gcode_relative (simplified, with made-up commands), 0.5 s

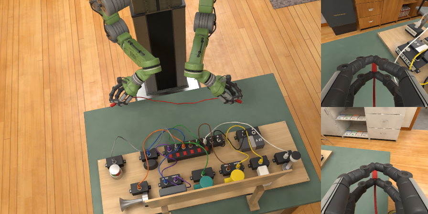R 346 -294 109, 16 -78 -60, -98 -19 -2, 0, tips 18 -3 145, 18 6 145, -18 8 146, -18 -7 147. L 458 254 107, 36 71 -61, 90 -44 2, 0, tips 18 3 146, 18 -7 146, -18 -8 146, -18 8 147. Base. Camera 1217 -135 1496, -49 3 -87, 19 98 -8

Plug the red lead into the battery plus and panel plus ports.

T1 G91 G1 X77.9 Y53.8 Z52.7 A8.3 B-4.2 C-8.8 S0.0
T2 G91 G1 X19.6 Y37.4 Z53.2 A-9.6 B-3.2 C10.7 S0.0
T2 M100 (thumb) 0.0 -4.3 -3.3
T2 M100 (index) 0.0 4.0 -5.0
T2 M100 (middle) 0.0 5.0 -5.0
T2 M100 (ring) 0.0 -4.0 -5.0
